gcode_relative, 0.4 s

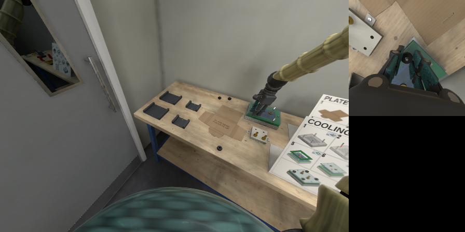R 728 -521 78, 1 0 -100, 100 -8 1, 24. Base. Camera 133 2 597, 72 3 -70, 4 -100 0

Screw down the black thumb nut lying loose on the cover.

G91 G1 X-0.9 Y-0.3 Z-2.0 A0.1 B0.0 C4.4 S18.7
